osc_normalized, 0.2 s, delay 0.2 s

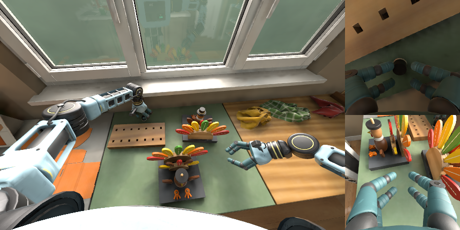R 323 -231 134, 2 73 -69, 100 -1 2, 23, tips 19 -20 131, 19 20 131, -19 20 131, -19 -20 131. L 580 248 25, 0 0 -100, 27 96 0, 27, tips 19 22 109, 19 -22 109, -19 -22 109, -19 22 109. Base. Camera 129 6 632, 62 6 -78, 9 -100 0

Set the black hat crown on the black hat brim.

[0.000, 0.000, 0.000, 0.000, 0.000, 0.000, 0.58, 0.000, 0.000, 0.000, 0.000, 0.000, 0.000, 0.000, 0.000, 0.000, 0.000, 0.000, 0.000, 0.000, 0.000, -0.029, 0.000, 0.000, 0.000, 0.80, 0.000, -0.023, 0.000, 0.000, 0.027, 0.000, 0.000, 0.027, 0.000, 0.000, -0.027, 0.000, 0.000, 0.000, 0.000]
